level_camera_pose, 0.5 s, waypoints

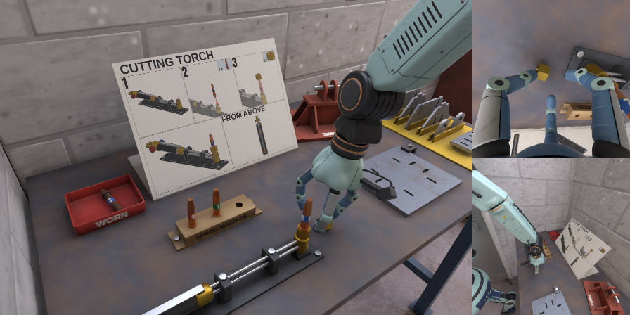R 174 454 453, -16 99 -4, -95 -16 -27, 52, tips 0 -34 147, 29 17 147, -29 17 146. Base. Camera 497, 1 58 82, 100 -2 0
R543614363484599496405484473052t500500500i500500500m500500500 B500500500

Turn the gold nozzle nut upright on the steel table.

R548614364499600500404499473052
